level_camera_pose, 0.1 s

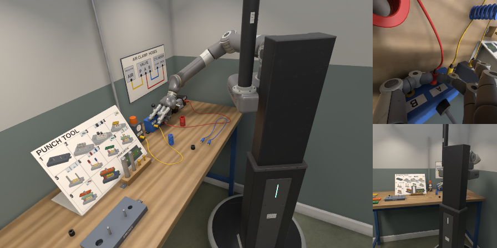R -197 655 1176, -40 79 -47, -28 -59 -76, 6, tips 0 -17 157, 30 94 176, 0 13 159, -30 105 172. Base. Camera 693, -3 50 87, 100 6 0
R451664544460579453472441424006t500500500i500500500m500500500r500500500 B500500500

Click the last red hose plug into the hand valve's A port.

R451664544460579453473441424000t500521487m500469477r500502499 B500500501
